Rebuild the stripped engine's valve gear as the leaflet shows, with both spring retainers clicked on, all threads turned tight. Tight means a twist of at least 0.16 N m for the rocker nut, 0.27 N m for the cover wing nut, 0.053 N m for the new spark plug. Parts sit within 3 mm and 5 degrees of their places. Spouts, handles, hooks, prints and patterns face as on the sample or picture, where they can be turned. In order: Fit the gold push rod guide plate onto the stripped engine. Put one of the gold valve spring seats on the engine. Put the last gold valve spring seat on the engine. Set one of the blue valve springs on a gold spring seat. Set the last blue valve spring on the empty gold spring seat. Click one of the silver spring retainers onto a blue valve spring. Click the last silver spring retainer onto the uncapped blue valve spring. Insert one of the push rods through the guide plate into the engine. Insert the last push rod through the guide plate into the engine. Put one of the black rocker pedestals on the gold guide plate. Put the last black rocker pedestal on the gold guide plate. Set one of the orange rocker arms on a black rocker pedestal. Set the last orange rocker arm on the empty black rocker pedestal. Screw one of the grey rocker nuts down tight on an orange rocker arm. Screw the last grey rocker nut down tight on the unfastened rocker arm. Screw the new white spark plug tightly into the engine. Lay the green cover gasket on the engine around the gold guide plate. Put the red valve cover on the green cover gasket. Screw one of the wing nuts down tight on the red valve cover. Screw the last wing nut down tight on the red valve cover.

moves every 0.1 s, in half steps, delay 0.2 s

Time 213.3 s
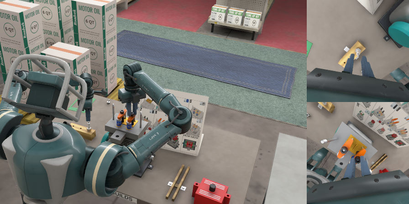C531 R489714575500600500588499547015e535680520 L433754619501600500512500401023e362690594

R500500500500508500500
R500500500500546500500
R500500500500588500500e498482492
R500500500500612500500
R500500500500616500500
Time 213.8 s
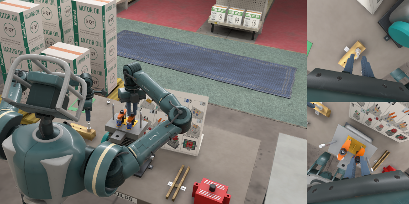C531 R489714575500600500599499517015e535679520 L433754619501600500512500401023e362690594

R500500500502616500500
R500500500502616500500e498478490
R500500500502616500500
R500500500502616500500
R500500500502616500500e496480491
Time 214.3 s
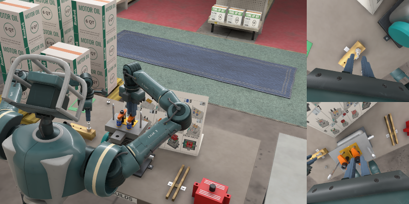C531 R489715576501600500564500423015e534674518 L433754619501600500512500401023e362689594

R500500500502616500500
R502500500502616500500
R502500500502616500500e493476489
R502500500502616500500
R502500500502618500500
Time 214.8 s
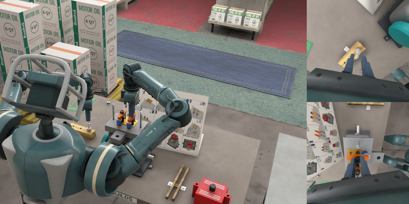C531 R489715576500600500465500406015e533669516 L433754619501600500512500401023e362690594

R502500500502616500500e493476487
R502500500502616500500
R502500500502616500500
R502500500502616500500e487472489
R502500500502616500500
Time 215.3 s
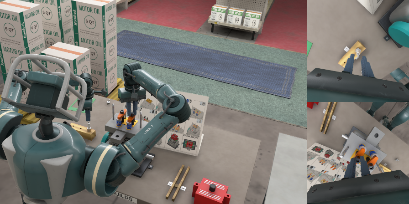C531 R489715576500600500401500483015e531663514 L433754619501600500512500401023e362690594

R502500500501616498500
R501500498501616498500
R501500498501616498500e479470489
R501500498500616500500
R502500500500616500500
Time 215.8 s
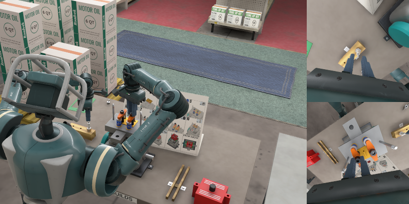C531 R489715576500600501436500577015e527656511 L433754619501600500512500401023e362690594

R502500500500616500500
R502500500500616500500e470466489
R502500500500616500500
R502500500502616500500 L500500500
R502500500502616500500
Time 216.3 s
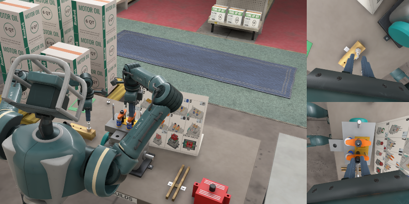C531 R489715576500600500535500594015e520648508 L433754619501600500512500401023e362690594

R502500500500608498500e453464491
R502500500500570498500
R502500500500528498500
hold
hold
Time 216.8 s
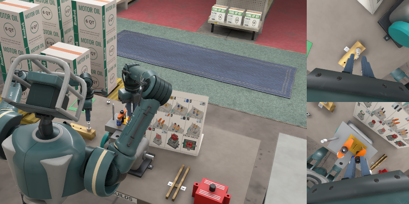C531 R489715576500600500589500546015e512642507 L433754619501600500512500401023e362690594

R502500500500498498510
R502500500500498498509
hold
hold
R500500500500492500500
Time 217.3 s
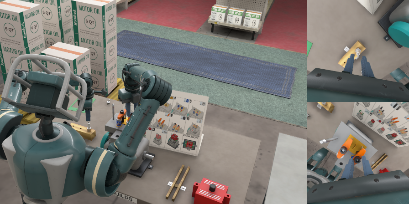C531 R489715576500600500589500546024e512642507 L433754619501600500512500401023e362690594

R500498500500454500500
R500498500500410500500e528518504
R500498500498388500500e543534508
R498498500498384500500e550544512
R500498500500384500500
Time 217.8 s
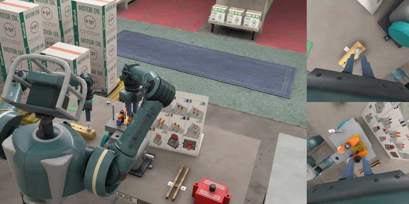C531 R489714575501600500553500585024e517646508 L433754619501600500512500401023e362690594

R500498500500384500500
R500500500500384500500
R500500502498386500500
R500500500498384500500
R498500500500384500500e514524509
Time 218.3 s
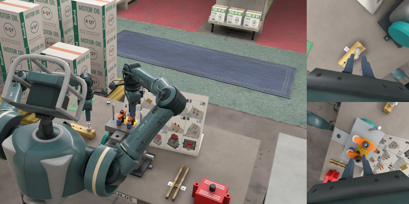C531 R489714576500600500453500588024e526655511 L433754619501600500512500401023e362690594

R500502500500384500500
R500500500500384500500
R500500500500384500500
R500500500500384500500e508512506
R500500500500384498500
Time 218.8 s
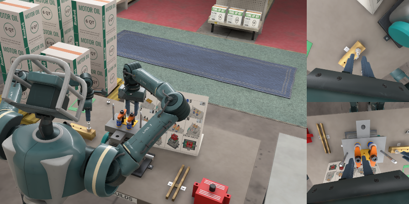C531 R489714576500600501400500503024e530663513 L433754619501600500512500401023e362690594

R498500500500384498500
R500502500498384500500e508522508
R500500500498384500500
R500500500500384500500
R500500500500384500500
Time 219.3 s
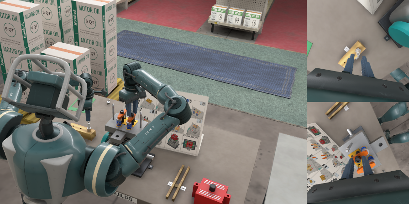C531 R489714576500600500447500415024e532667515 L433754619501600500512500401023e362690594

R500500500500384500500e506518507
R500500500500386500500
R500500498498386499500
R500500500498384499500
R498500500500384500500e502516508
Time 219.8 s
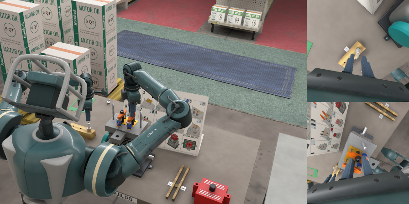C531 R489714575500600501547500412024e534673517 L433754619501600500512500401023e362690594

R500500500500384500500
R500502500500384500500
R500504500498384500500
R500504500500384498500e501514506
R500504500500392498500
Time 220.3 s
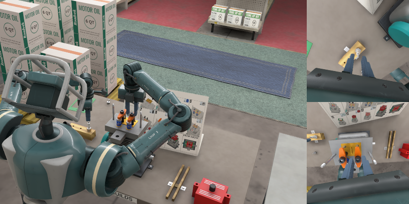C531 R489714576500600500600500496024e535678519 L433754619501600500512500401023e362690594

R500502500500430500500
hold
R500500500500496500500
R500498500500500500476
hold
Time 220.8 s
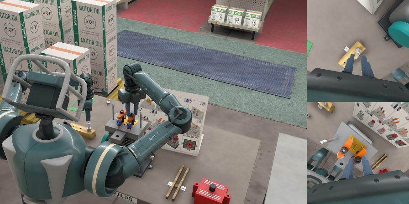C531 R489715576500600500588500547024e535680520 L433754619501600500512500401023e362690594

R500500500
hold
R500500500500508500500
R500500500500546500500
R500500500500590500500
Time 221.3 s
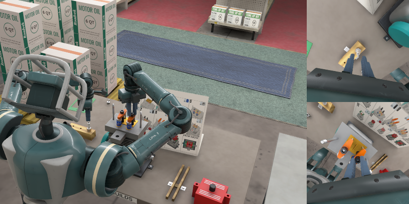C531 R489715576500600500589500545015e535680520 L433754619501600500512500401023e362690594

R500500500500612500500e498480492
R500500500500616500500
R500500500502616500500
R500500500502616500500e498480490
R500500500502616500500
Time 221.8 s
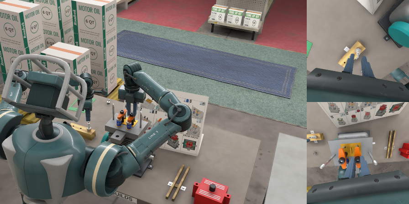C531 R489715576500600500589500455015e535676519 L433754619501600500512500401023e362690594

R500500500500616500500
R500500500500616500500e496478491
R500502500502616500500
R500502500502616500500
R500502500502616500500e493478489
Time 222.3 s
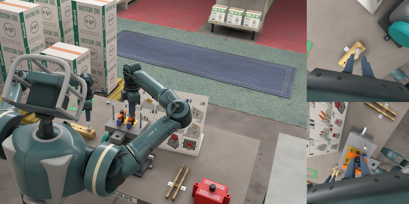C531 R489715576501600500506500400015e534671517 L433754619501600500512500401023e362689594

R500502500502616500500
R500502500502616500500
R500502500502616500500
R502502500502616500500e491474488
R502502500502616500500
